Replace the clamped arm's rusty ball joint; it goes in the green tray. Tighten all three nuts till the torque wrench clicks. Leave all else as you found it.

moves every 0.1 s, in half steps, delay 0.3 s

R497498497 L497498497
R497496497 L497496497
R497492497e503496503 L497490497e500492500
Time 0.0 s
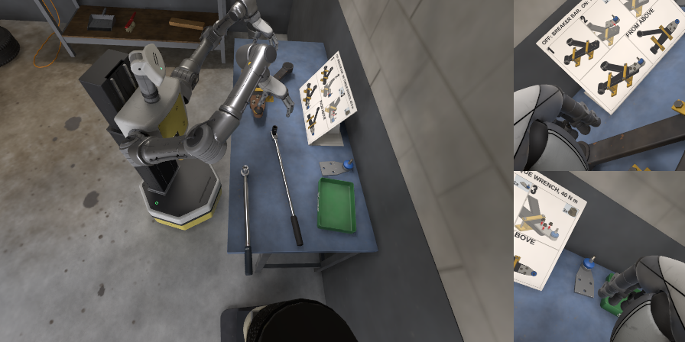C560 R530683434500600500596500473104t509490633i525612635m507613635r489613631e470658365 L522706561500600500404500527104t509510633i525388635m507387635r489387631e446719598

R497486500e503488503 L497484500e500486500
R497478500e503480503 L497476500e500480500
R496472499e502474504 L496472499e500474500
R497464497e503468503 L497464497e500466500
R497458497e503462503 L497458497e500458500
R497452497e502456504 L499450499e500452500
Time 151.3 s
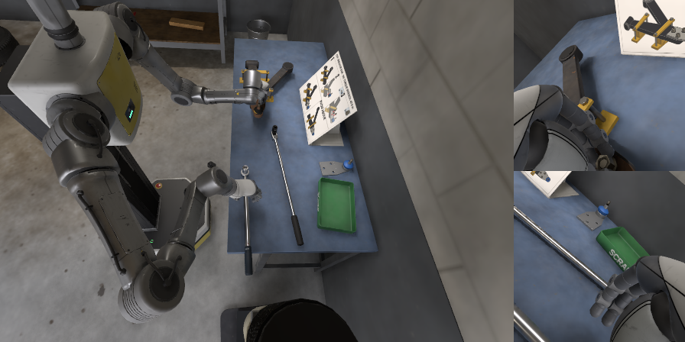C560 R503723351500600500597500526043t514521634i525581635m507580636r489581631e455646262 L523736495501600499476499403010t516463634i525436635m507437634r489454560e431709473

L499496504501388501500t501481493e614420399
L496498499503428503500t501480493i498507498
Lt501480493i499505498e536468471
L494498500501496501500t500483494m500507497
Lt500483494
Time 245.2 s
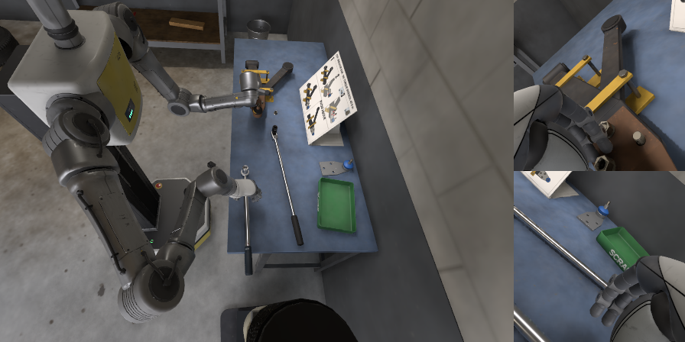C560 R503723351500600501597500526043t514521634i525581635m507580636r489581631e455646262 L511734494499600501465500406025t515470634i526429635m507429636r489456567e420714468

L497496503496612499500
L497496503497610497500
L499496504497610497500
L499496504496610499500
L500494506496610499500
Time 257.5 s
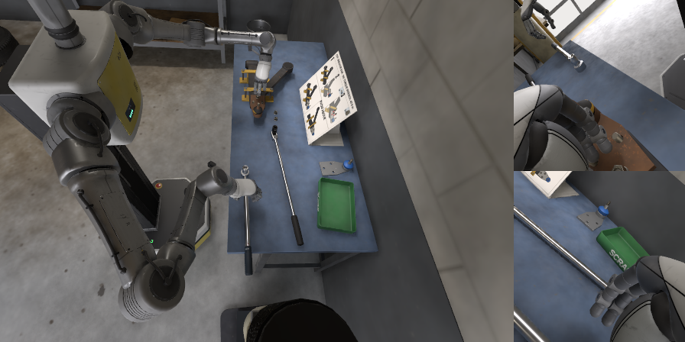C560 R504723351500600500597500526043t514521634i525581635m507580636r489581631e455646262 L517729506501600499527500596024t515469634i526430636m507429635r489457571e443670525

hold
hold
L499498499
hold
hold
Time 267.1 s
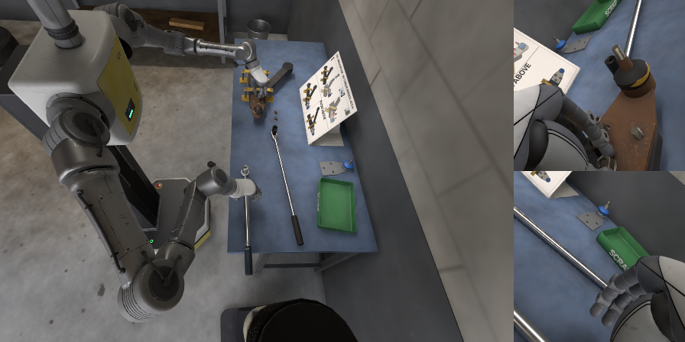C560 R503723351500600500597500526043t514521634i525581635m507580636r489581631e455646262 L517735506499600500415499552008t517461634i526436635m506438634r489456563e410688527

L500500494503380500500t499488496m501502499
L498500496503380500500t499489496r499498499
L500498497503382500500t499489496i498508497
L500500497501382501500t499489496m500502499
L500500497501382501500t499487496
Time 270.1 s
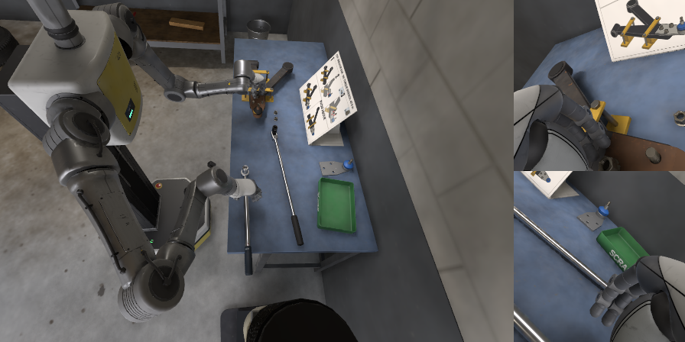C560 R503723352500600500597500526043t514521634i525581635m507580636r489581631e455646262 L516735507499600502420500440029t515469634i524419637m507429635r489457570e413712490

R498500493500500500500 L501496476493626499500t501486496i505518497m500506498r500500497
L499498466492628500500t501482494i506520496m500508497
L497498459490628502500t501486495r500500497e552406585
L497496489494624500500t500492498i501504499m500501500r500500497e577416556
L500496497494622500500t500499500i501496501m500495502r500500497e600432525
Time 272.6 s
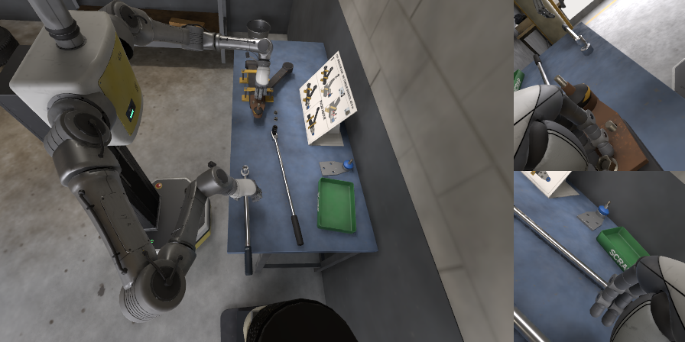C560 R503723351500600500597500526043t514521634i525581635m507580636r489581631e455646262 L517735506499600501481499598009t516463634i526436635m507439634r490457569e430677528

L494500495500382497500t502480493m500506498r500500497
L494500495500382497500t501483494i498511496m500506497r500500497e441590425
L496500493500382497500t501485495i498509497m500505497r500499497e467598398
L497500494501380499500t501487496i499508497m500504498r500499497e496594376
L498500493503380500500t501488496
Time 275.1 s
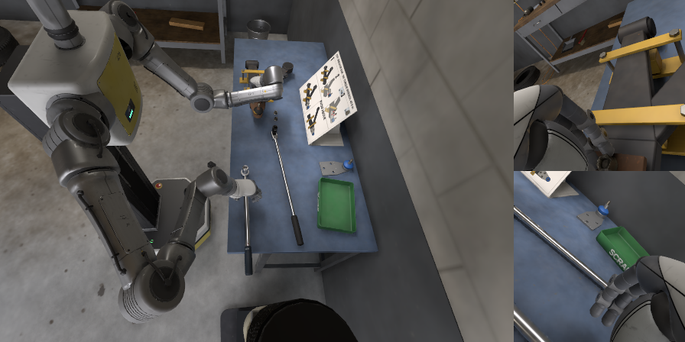C560 R503723351500600500597500526043t514521634i525581635m507580636r489581631e455646262 L517735505500600500562500422011t516463634i526434636m506438634r489453560e451699456

L496500502500614500500t499505500i499496499m500493500r500501503
L496498502501618499500m501492501r501503506e397550551
L499498504500618497500i500498500m501493501r501503507e393538599
L497500506499616499500m500498500r500502507e394520642
L493502504497618500500i500501500m500501500r500501505e404500646
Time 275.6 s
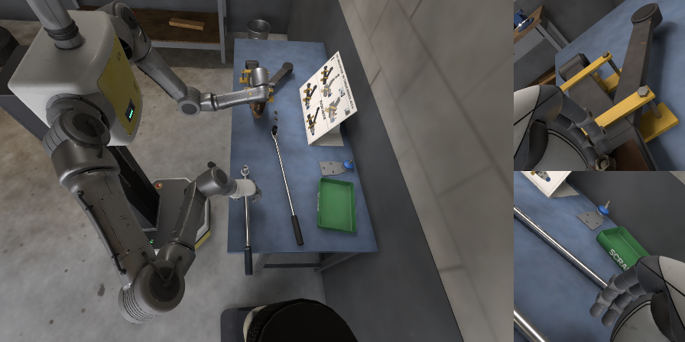C560 R503723351500600500597500526043t514521634i525581635m507580636r489581631e455646262 L517735505499600500488500401021t516468634i525429635m506431635r489455563e432710462

L494500503496618499500i500501500e418484631
L496498502496618499500r500500502
L497498503496618499500
L499500504496618499500t500501500
L499498504496616499500
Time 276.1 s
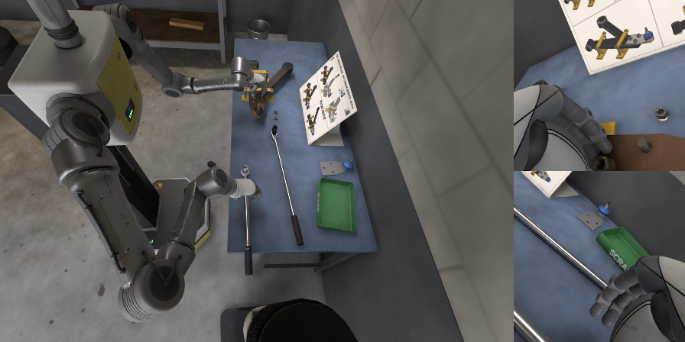C560 R503723351500600500597500526043t514521634i525581635m507580636r489581631e455646262 L517735505499600502408500461023t515469634i526430635m507430635r489457571e410710496

L497498506494616500500
L497498506494616500500e551406586
L499496507494616500500
L502496504496618502500e600434522
L502496504499618501500
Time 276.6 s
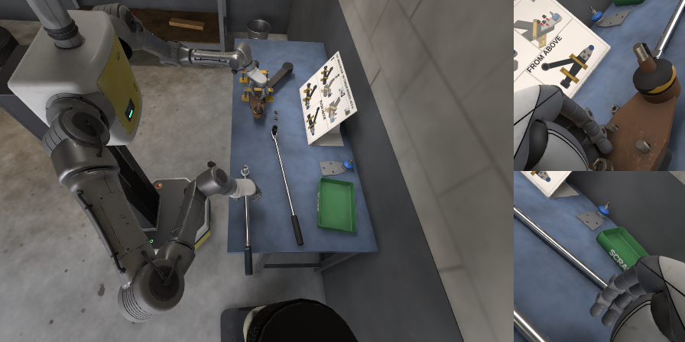C560 R503723351500600500597500526043t514521634i525581635m507580636r489581631e455646262 L516736505500600502420499560023t515470634i526430635m507430635r489457571e411689526

L501496501497618503500
L500496500497618503500
L500494500500610503500
L499494501500572503500
hold
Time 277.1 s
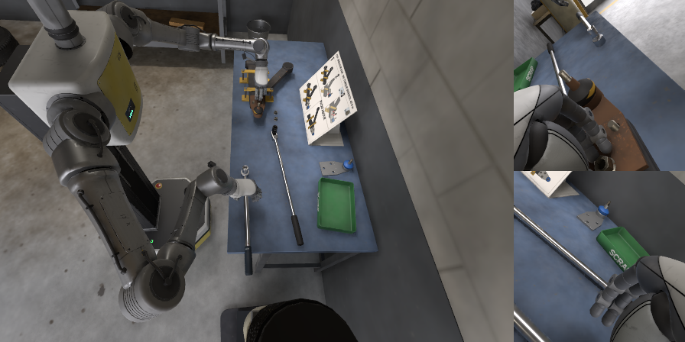C560 R503723351500600500597500526043t514521634i525581635m507580636r489581631e455647262 L517736505501600500511500599023t515470634i526430635m507430635r489457571e437675525

hold
hold
hold
hold
hold
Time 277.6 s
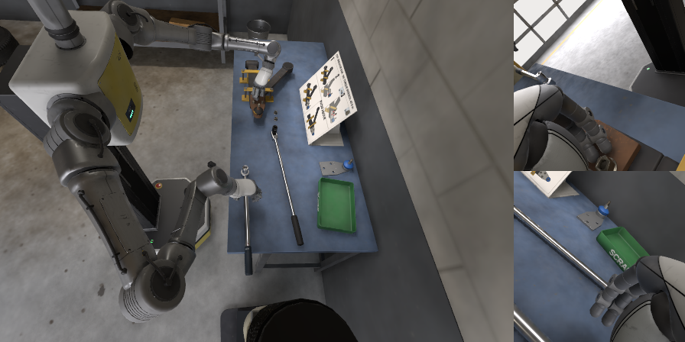C560 R503723351500600500597500526043t514521634i525581635m507580636r489581631e455647262 L517735506500600499541500591024t515470634i526429635m507430635r489457571e446671522

Lt500498500i500503500m500503500
L499498499500498500500t501496500i500505500m500505500
hold
L497500500501496499500i500505500m500505500
L496500499501488499500t500496499i499502499m500502499
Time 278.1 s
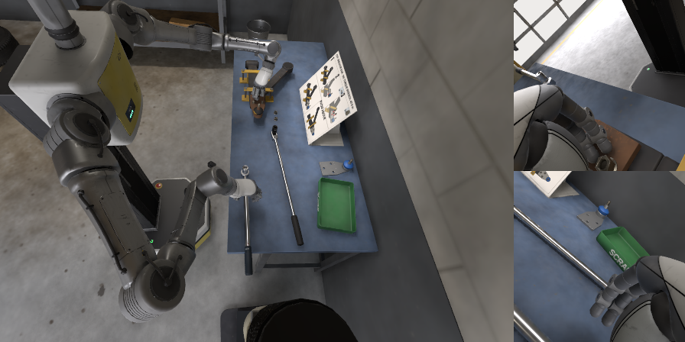C560 R503723351500600500597500526043t514521634i525581635m507580636r489581631e455647262 L517735506500600500541500591020t516468634i526432635m507432635r489457571e446671521

L496500499500474500500t500494499i499502499r500500498
L497500500500440500500t500493499i499504499m500503499
L496500502500406500500t500492498m500503499r500500497
L494498503499386499500t500491498i500504499m500503499r500499497
L493498502499380499500t501489497i499506499m500504499
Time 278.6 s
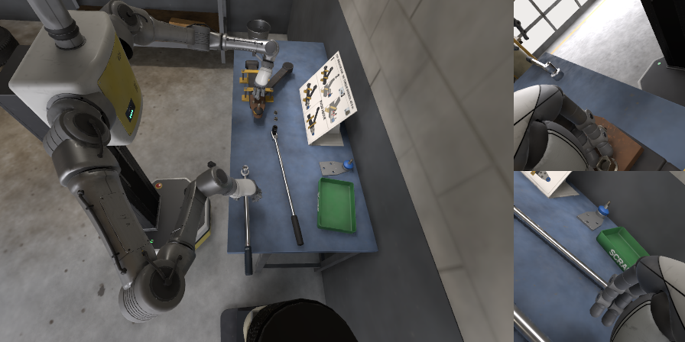C560 R503723351500600500597500526043t514521634i525581635m507580636r489581631e455646262 L517735505500600501521499598013t516465634i525436635m507437634r489457570e441673524

L493500499499380499500t501488496i499506498r500499498
L494500497500382497500t501488496i499508498m499506498r500500498e402560485
L496500496500382497500t501486496m499507497r500500498
L493500493500380497500t502483495i498509497e440592424
L493502487500380497500t502480494r500499498e466600394
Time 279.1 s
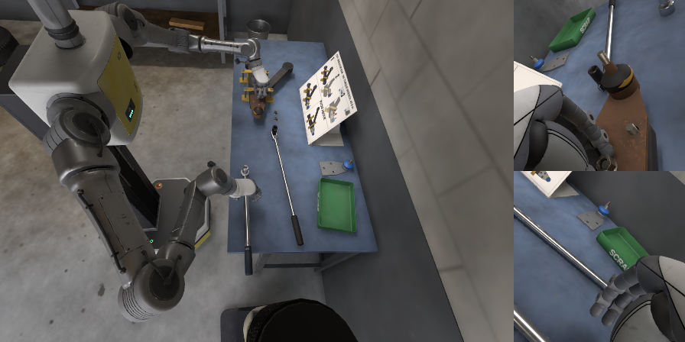C560 R503723351500600500597500526043t514521634i525581635m507580636r489581631e455646262 L517735506499600501427498569013t516466634i526436636m507438635r489456566e414684529

L495500490500380497500t501488496r500499497e495596374
L498500490501380499500t501490497i498509497m500501500
L498500490503380500500t501489496r500499497
L501500490501380501500t501489496
L503500491501382501500t501489497
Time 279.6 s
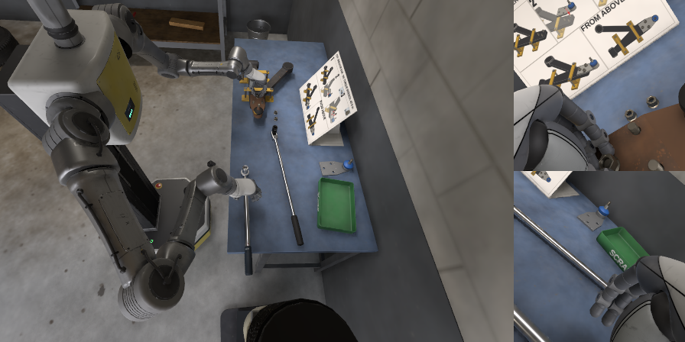C560 R503723352500600500597500526043t514521634i525581635m507580636r489581631e455647262 L516735506500600499404500472006t517462633i526435636m506443632r489455562e407706504

L503500491501382501500t501489497i499508498e594502394
L504500493503382503500t501488497e603484408
L505500494503382503500t501489497e612470419
L507500496503382503500t501490497i498507498m501499501e617456429
L507500498501380501500t501491497i498506498e620442431
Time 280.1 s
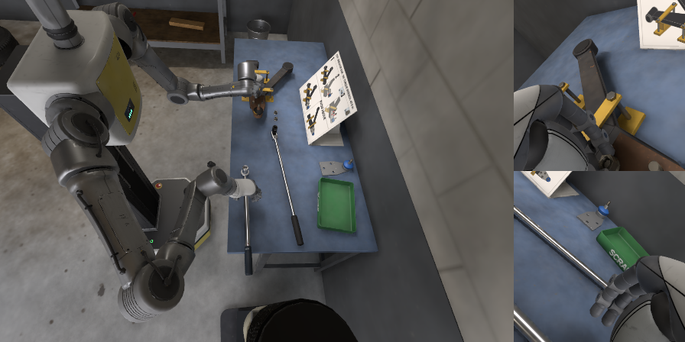C560 R503723351500600500597500526043t514521634i525581635m507580636r489581631e455646263 L516735506501600499476499403007t516463634i526436636m506443632r489454561e426711475

L507498501501388501500t501492498m501498501e621426419
L506500500501428501500t500493498
L506502500501472501500t500493498i499505498
Lt500496499
L502500504t500495498r500500501
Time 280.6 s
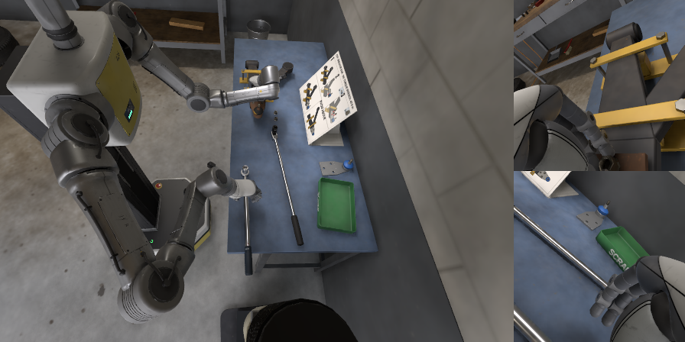C560 R503723351500600500597500526043t514521634i525581635m507580636r489581631e455646262 L517735505500600500563499423008t516462634i526435636m507441634r489454561e451699457

Lt500495499i499505499
L503500503500502500500t500498500i500501500r500500501
L503500503500504500500t500499500i500499500r500500499
L503500503500512500500t500501500i500499500m500499500r500500499
L503502503500526500500i500499500m500498500
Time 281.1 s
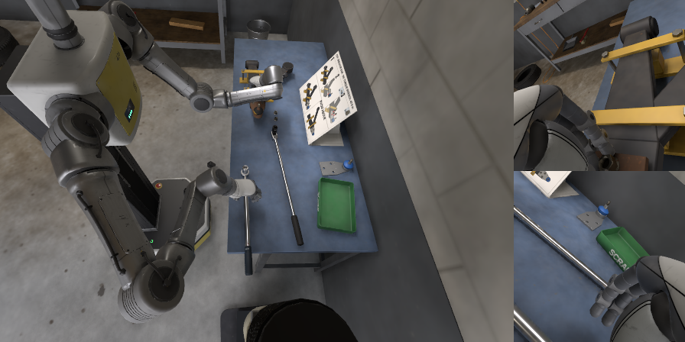C560 R503723351500600500597500526043t514521634i525581635m507580636r489581631e455647262 L516735505500600500565500424009t516463634i526435636m507441634r489454561e452698457

L502502504499560499500t500501500i500499500m500498500
L502500504499596499500t500503500i500497500m500496501
L499500504499616499500t499505500i499494499m501491501r500501503
L500500503501620499500t499505500m501489502r500501506
L500498503501620499500t500503500i499498500m501489501r500501506e394538590
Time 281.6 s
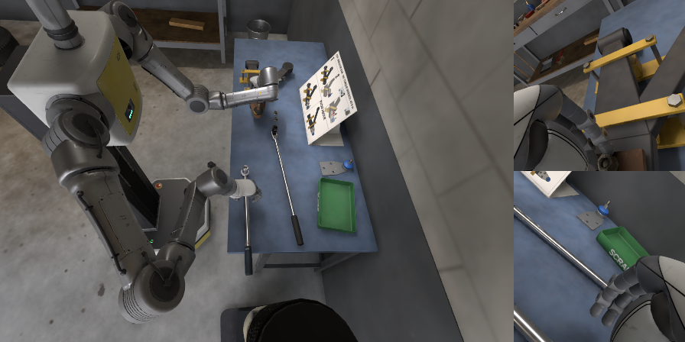C560 R503723351500600500597500526043t514521634i525581635m507580636r489581631e455646262 L516735505500600500531500405013t516465634i526433636m506439633r489454561e442705459

L497498503500620497500m500496501r500501506e392520638
L493500502499620499500i500503500r500501505e402502644
L493500499496620499500i500506499m500502500r500501504
L497500494496620499500i501510498m500502500
L502498489496622499500i502514497
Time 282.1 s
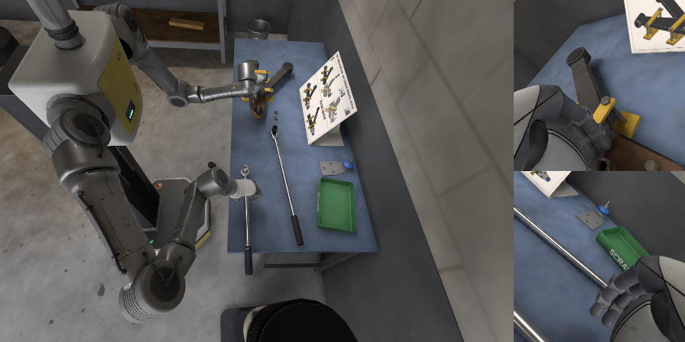C560 R503723351500600500597500526043t514521634i525581635m507580636r489581631e455646262 L517735506499600502433501426029t515469634i525422637m507427635r489456569e416713483

L504498481494624500500t500497500i503511498
L501498473494624500500t501492498i505513497m500503498r500500498
L498498465492626500500t501487496i506514497m500505497r500500497
L496498458490628502500t501486496i507510498m500505498r500500497e551408586
L498494493494624500500t500492497i501503499r500500497e578414560
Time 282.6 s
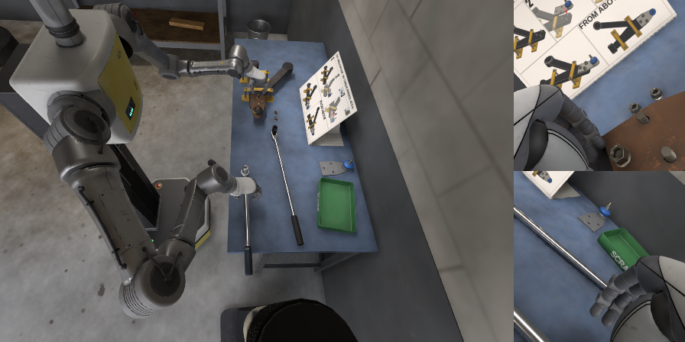C560 R504723353500600500597500526043t514521634i525581635m507580636r489581631e456646263 L517735512499600504401499517022t516467634i518425635m506431635r489456571e407699516

L503496500494622500500t500492498i500501500m500501500r500500497
L504496504494620500500t499500500i500495501m501497501r500500497
L507494501496620502500t499503501i500495502m501496502r500499497
L504494496499620501500t499505501i501495501
L501494493499612501500t499506501i501498501m500498501r500501506
